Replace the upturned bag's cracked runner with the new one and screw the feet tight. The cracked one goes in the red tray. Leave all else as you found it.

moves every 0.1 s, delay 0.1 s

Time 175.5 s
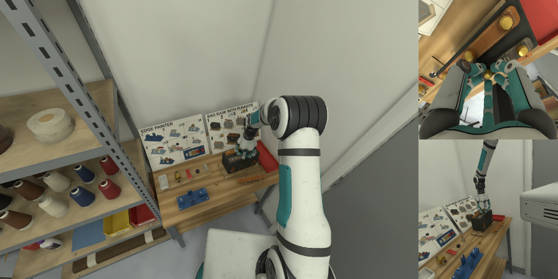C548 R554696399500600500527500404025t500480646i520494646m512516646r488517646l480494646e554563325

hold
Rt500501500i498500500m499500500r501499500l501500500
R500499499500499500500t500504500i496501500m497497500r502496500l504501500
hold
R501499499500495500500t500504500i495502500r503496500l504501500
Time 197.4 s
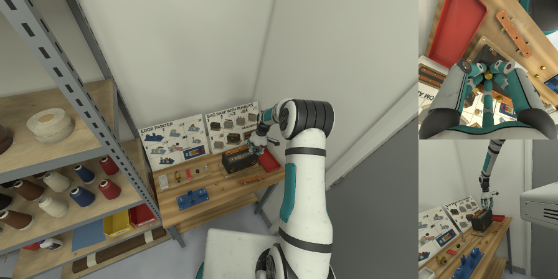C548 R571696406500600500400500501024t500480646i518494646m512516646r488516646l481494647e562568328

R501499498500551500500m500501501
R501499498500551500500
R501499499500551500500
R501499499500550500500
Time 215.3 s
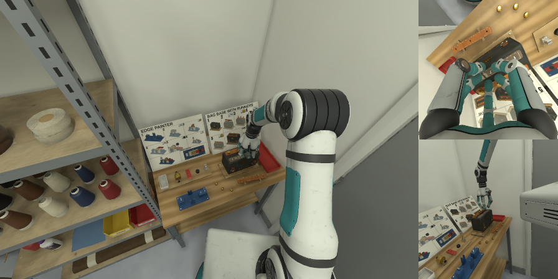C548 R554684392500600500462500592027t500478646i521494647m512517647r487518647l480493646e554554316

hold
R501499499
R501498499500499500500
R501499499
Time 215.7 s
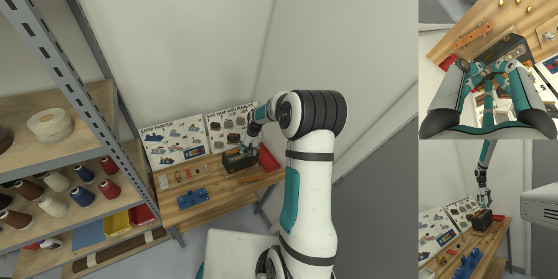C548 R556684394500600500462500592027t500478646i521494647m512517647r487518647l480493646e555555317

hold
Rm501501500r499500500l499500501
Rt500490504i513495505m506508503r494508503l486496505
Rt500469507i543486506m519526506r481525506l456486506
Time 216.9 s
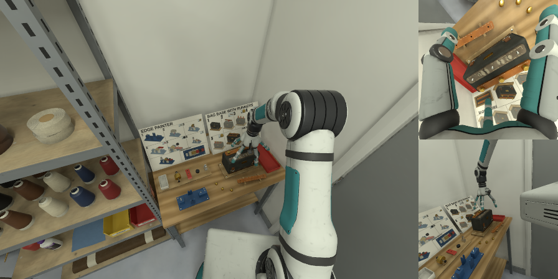C548 R556684395500600500461500592158t500410647i610464632m553572647r447572647l389464631e555555317

R500500500t500512500m496495500r503495499
R500501501t500512500m495493500r505493500
R500501502t500509500i501500500m494492500r506492500
R500501502t500506500m494492500r506492500
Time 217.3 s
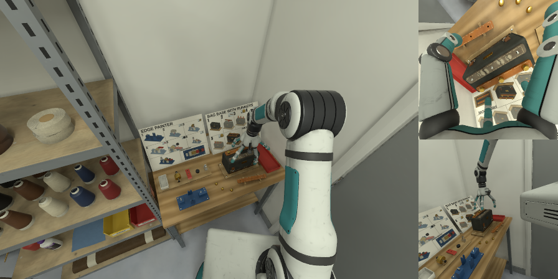C548 R556685395500600500461500592148t500421647i612463629m549567647r451567647l387463629e555555318

R500501501t500504500m494492500r506492500
R500502501t500504500m494492500r506492500
R500502501t500505500m493491500r507491500
R499501501t500506500m493491500r506491500
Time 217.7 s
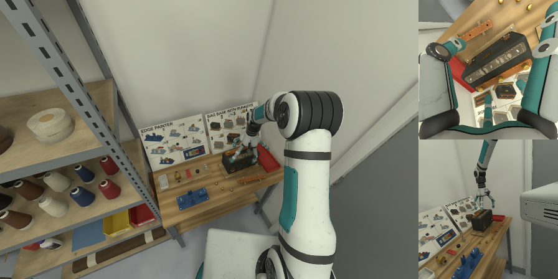C548 R555686396500600500461500592126t500428647i613463629m542557647r458557647l387463629e555556319

R499501501t500507500m493491500r506491500
R500501501t500507500m494491500r506491500
R501501502t500507500m493491500r507491500
R500501502t500508500m493491500r507491500
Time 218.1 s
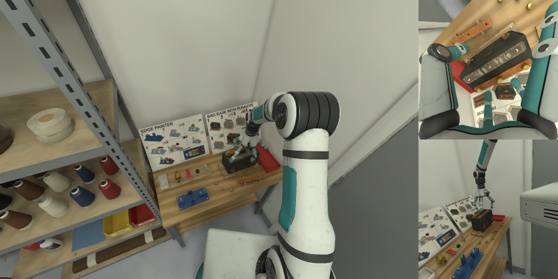C548 R555687397500600500461500592103t500436647i613463629m534546647r466547647l387463629e554557320

R500501501t500508500m493491500r507491500
R500501500t500508500m493490500r507491500
R500502501t500509500m493490500r507490500
R500502501t500510500m493490500r507490500
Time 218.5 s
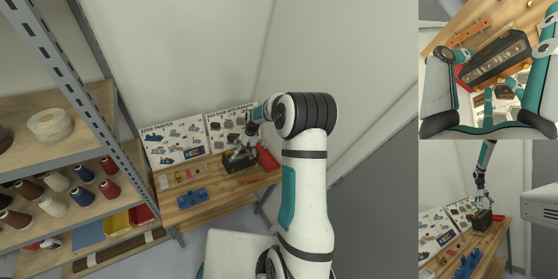C548 R554687398500600500461500592079t500446647i613463629m526536647r474536647l387463629e554558321

R500501501t500511500m493490500r507490500
R500501501t500511500m497495500r504495500
R500501501t500511499m496495499r504495499
R500502501t500511499
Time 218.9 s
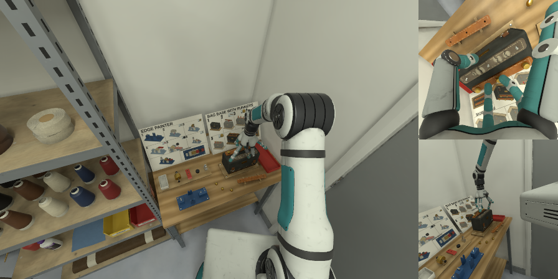C548 R554689399500600500461500592052t500459647i613463629m518525647r481525647l387463629e554559322

R500502500t500508500m499499500r501499500
R501502500500501500500t500502499i498501501m498496499r503496499l501500501
R501502500t500499500i499500500m500499500r500499500l500500501
R501503499t500502500r501499500
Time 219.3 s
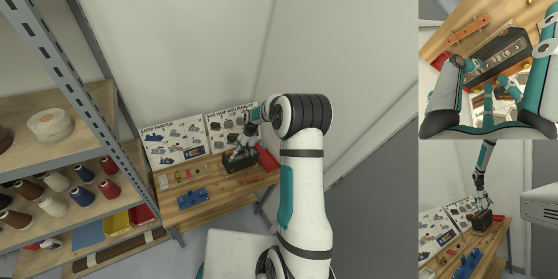C548 R554690400500600500462500592041t500470646i612464629m516522647r484523647l387463629e554560323

R501502499t500502500m499499500r501499500
R501502499t500506498i500500501m497496498r503496498l502501502
R501502499t500501500i501500500m500501500r500501500l499500499
R501504499m500501500r500501500
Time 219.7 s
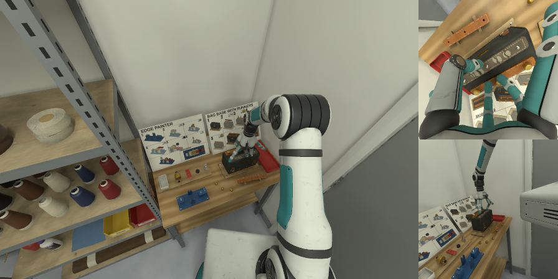C548 R554691400500600500462500592036t500472646i612463629m515520646r485520646l389464631e554561323

R501509499t500502499i498501502m499498499r501498499l499500499
R501513499t500500501i499500500m501501501r499501501l498499498
R501511499t500501500m500499500r500499500
R500506499t500504499i500500499m498497499r502497499l500500499
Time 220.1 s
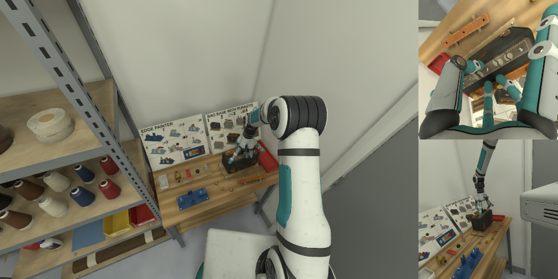C548 R554695400500600499462501592034t500473645i610464631m514520645r486520646l390465632e554564325

R500502498t500500501i504499496m501502501r499501501l498499498
R501500498i506498494l497499497
Rt500498501m502503501r498503501l496499496
Ri504499496
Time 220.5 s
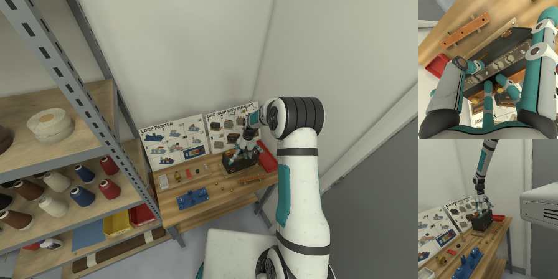C548 R553697400500600500462500592035t500473646i609465633m515520646r485520646l389464631e554564326

Rt500503500m498497500r502497500
R501500499t500507500m496494500r504494500l498499498
Rt500510500m494492500r506491500
Rt500505500m497496500r503495500
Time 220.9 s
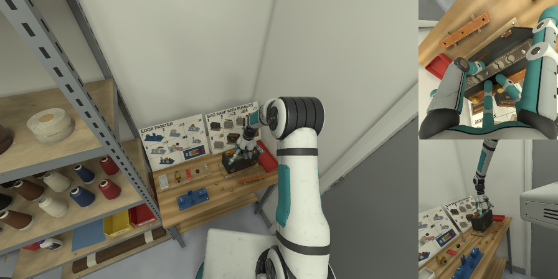C548 R554698400500600500462500592028t500478647i609465633m513518647r487518647l390464632e554565326

Rt500499500m497495500r502497500
Rt500504497m498497498r502497497
Rt500508496i502499498m497496497r504495496l501500500
Ri500499500m498497497r503496497l502501502
Rt500506498i499500501l503501502
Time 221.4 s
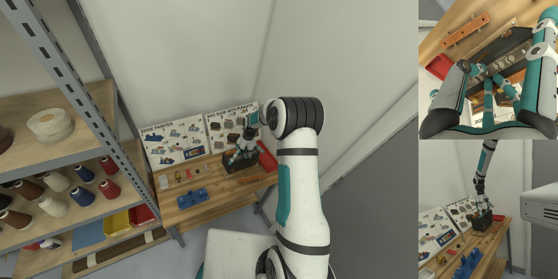C548 R554697400500600500462500592018t500483645i608465633m509514646r491514646l391464632e554565326

Ri499501501m499497499r502497499l501501501
Rt500504498i498501502m498496498r502496498l502501502
Rt500505498i497501502r503495498l506502504
R501497499t500506497i497501503m497495497r503494497l505501504
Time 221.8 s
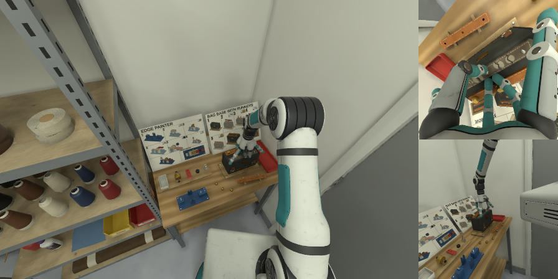C548 R554697400500600500462500592016t500484645i607465635m509514646r491514646l393466635e554565326

R501494499i497501503l505501503
R501492499t500508496i498501501m497494497r504494496l505502504
R501491498i498501502m497494497r503493496l504501503
R501488499i498501501l504502503
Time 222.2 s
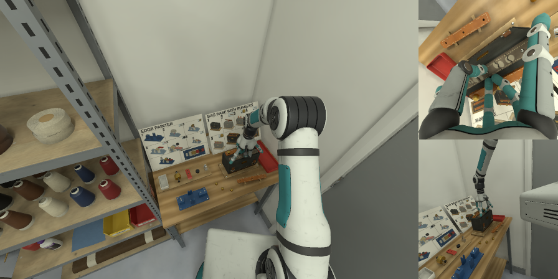C548 R554695400500600500462500592015t500484645i601467639m508513645r493513645l400467640e554564325

R504485501501502500500l501500500
R511482505500509500500i499500500l499500499
R519482508500517500500i496501503l501500500
R525488513500526500500i494502503l504501502
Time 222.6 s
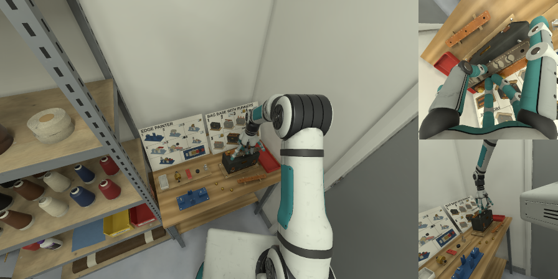C548 R557689402500600500471500596015t500483646i599468640m508513645r493513645l401468641e555561323

R528494514500531500500i496501502
R529498515500533500500i499500500l505502502
R530499515500533500500i497501501l504501502
R530499515500533500500l504501502
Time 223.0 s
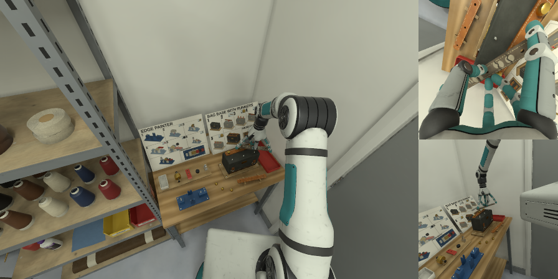C548 R568687409500600500517500598015t500483646i595469643m508513645r493513645l407470643e560564325

R530499515501533500500
R530499515501533500500i497501502l503501501
R529499514500533500500
R529500514500533499500
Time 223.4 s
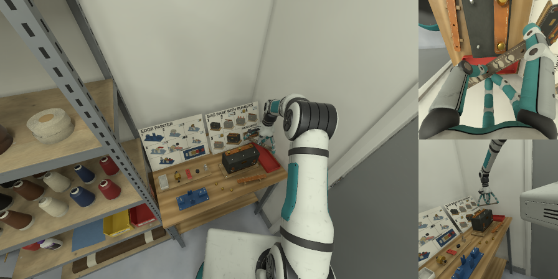C548 R581687416500600500563500578015t500483646i591471645m508513645r493513645l411471645e566570329

R529504515500531499500
R527510514501527500500
R522519511501519500500
R516529507501509500500
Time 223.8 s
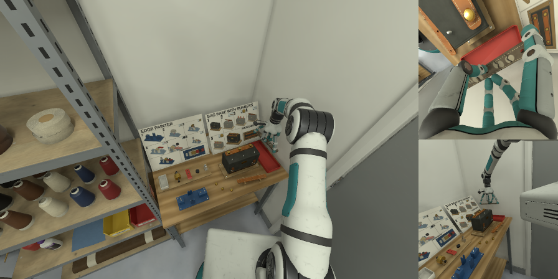C548 R593690423500600500590500544015t500483646i589471646m508513645r493513645l412471645e571580333

R509538504
R504541501
R501538499
R500528498
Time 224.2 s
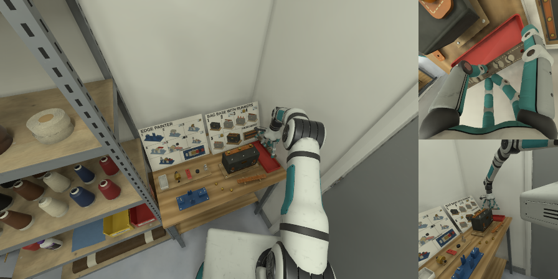C548 R596707424500600500592500540015t500483646i589471646m508513645r493513645l412471645e574592338

R500516499
R500505499
R500501499500501500500
hold
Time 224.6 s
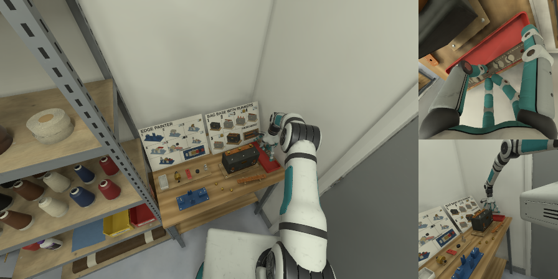C548 R596713424500600500592500540015t500483646i589471646m508513645r493513645l412471645e575598339

R501499499500500500500
hold
hold
R500508497
R500519497
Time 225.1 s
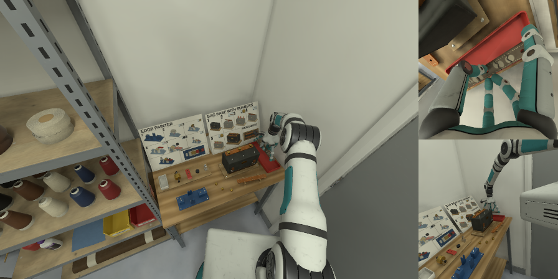C548 R596713425500600500592500539015t500483646i589471646m508513645r493513645l412471645e575598339

R501529497
R501532498
R500527497
R500518498
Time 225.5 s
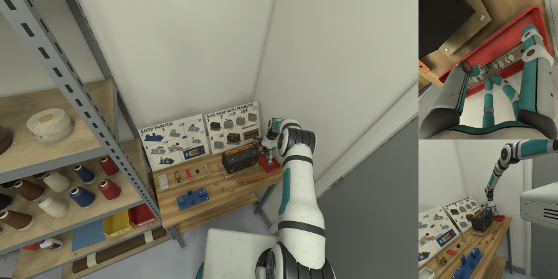C548 R597725424500600500592500539015t500483646i589471646m508513645r493513645l412471645e575607341

R500511499
R501508499
hold
R500500499
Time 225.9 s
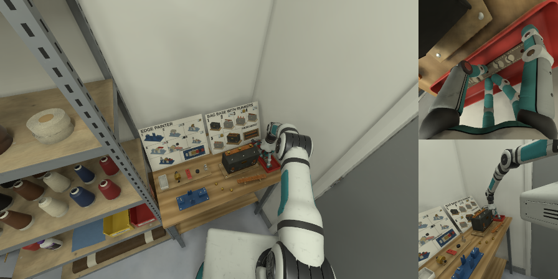C548 R597732424500600500592500539015t500483646i589471646m508513645r493513645l412471645e576612341

hold
R500499499
Ri501500499r503494497l499500500
Rt500505497i507498496m500497498r500497498l493498497
Rt500498499i513496492m503502500r497502500l487496492
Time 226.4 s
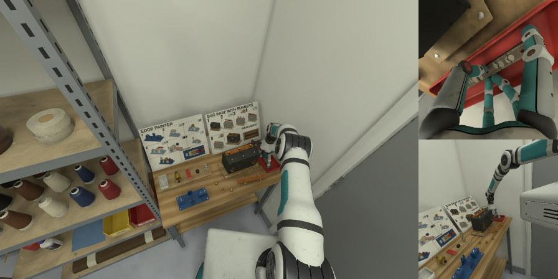C548 R597732424500600500592500539015t500483646i590471645m508513645r493513645l411471645e576612341

Rt500494501i516495490m506506502r494506502l481494488
Rt500493501i515495489m506506502r493507502l485495489
Ri512496491r496505501l489497492
Ri508497493l495498495
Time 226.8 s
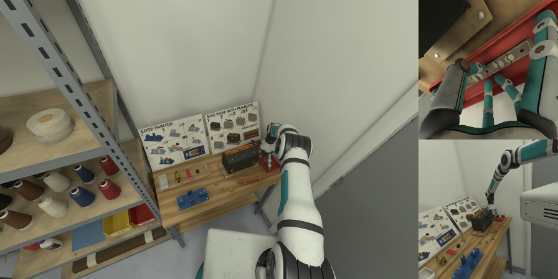C548 R597732424500600500592500539028t500477646i607465634m513518646r487518646l391465633e576612341

Rl496499496
R500498499l496499497
R500494499l496499496
R500488499l497499497
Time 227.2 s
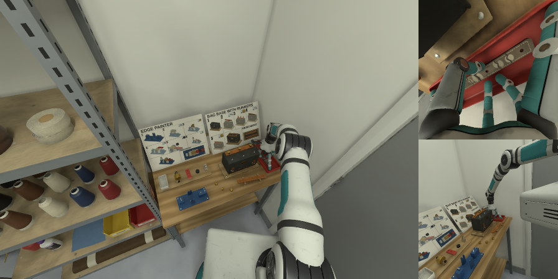C548 R597732424500600500592500539031t500476646i613463629m514519647r486519646l389464631e576612341

R500478499
R500469498
R501459499
R501452499
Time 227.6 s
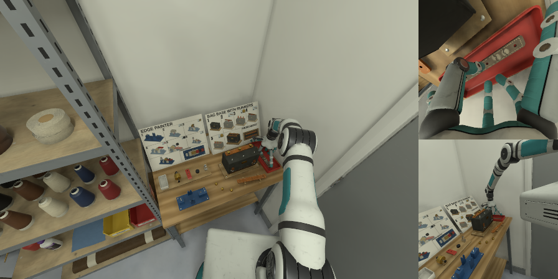C548 R596721423500600500592500539031t500476646i613463629m514519647r486519646l387463629e575604340

R500449499500497500500
R499450498499493500500
R497453493499483500500
R493457487500474500500
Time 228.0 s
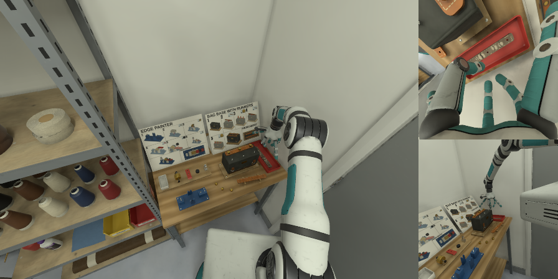C548 R596700423500600500588500547031t500476646i613463629m514519647r486519646l387463629e574589337

R485468476500469500500
R478480466499468500500
R475491461499468500500
R475497460500468500500
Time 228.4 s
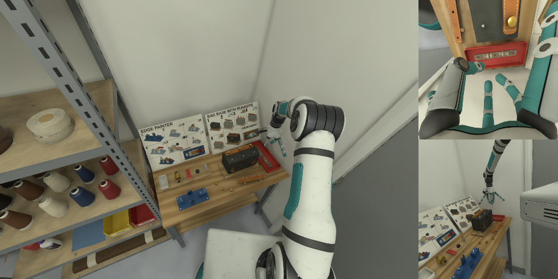C548 R589688412500600501558499582031t500476646i613463629m514519647r486519646l387463629e571572329

R475499459499469500500
R474499459499469500500
R474501459499468501500
R476505460499469501500
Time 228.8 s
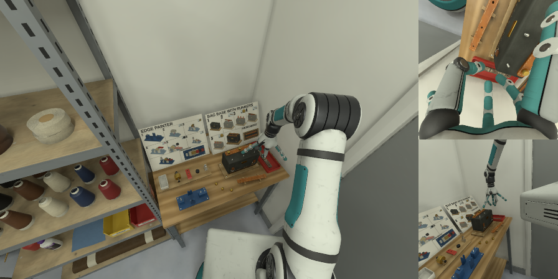C548 R578688394501600501513499599031t500476646i613463629m514519647r486519646l387463629e565559320

R479516466500474500500
R484529474500481500500
R491540485499490500500
R497546494
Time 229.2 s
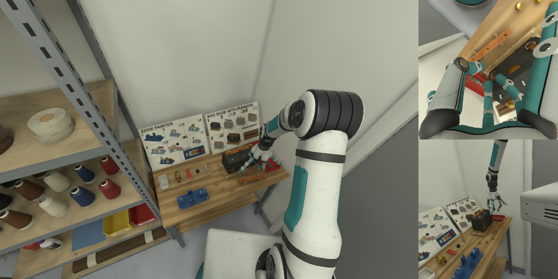C548 R570697382500600500478500598031t500476646i613463629m514519647r486519646l387463629e562555317

R500545498500500501500
R501539498
R501528498501500500500
R501518498
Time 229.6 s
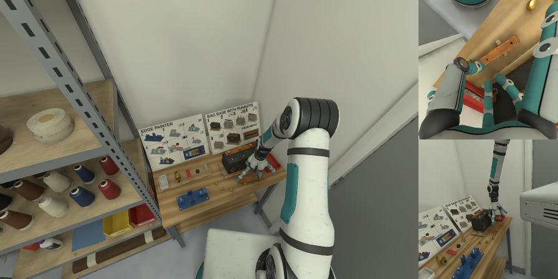C548 R569716380500600499477500597031t500476646i613463629m514519647r486519646l387463629e563566326

R501508499
hold
hold
R500499499
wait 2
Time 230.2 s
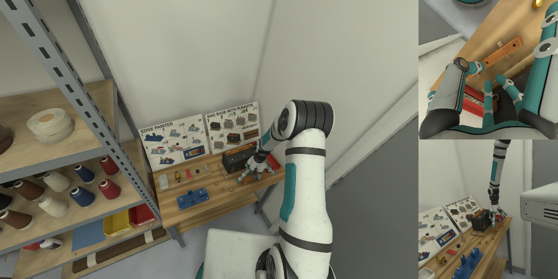C548 R569720381500600500477500597031t500476646i613463629m514519647r486519646l387463629e563569329

hold
R501505499t500497500m502503500r498502500
R501512499
R501516499
R501516499
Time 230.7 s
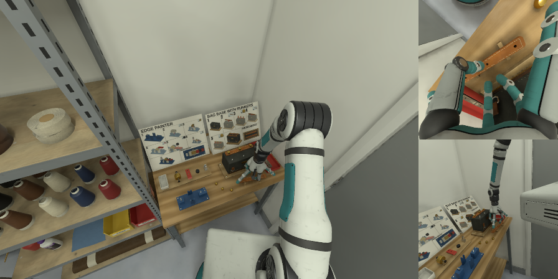C548 R569722381500600500477500597035t500474646i613463629m515521647r485520646l387463629e563571330

R501514499
R501511499
R500508499
R500506499
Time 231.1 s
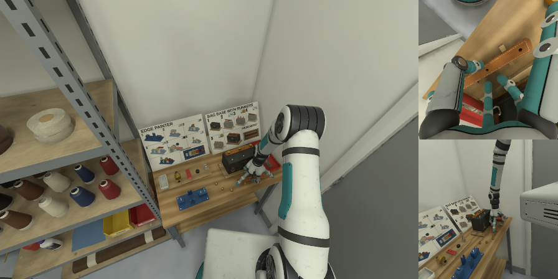C548 R569729381500600500477500597037t500473646i613463629m516522647r484521646l387463629e563576333

R501503499
hold
hold
R500499499
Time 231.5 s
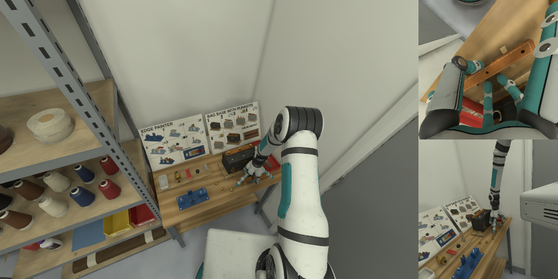C548 R569731381500600500477500597037t500473646i613463629m516522647r484521646l387463629e564578334

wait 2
Rt500503500m498497500r502498500
Rt500506500m496494500r504495500
Rt500509500m494492500r506492500
Rt500504500m498497499r502498500
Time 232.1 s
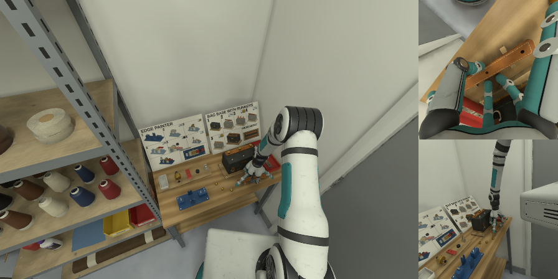C548 R569731381500600500477500597030t500477646i613463629m514519647r487519647l387463629e563577334

Rt500504498i498501502m497496498r502497498l502501502
Rt500505497i494502505m497496497r502497497l505502505
Rr502496498l506502505
Ri494502505r502497499l505501505
Rt500503499i495502504m498496498r502497499l504501503
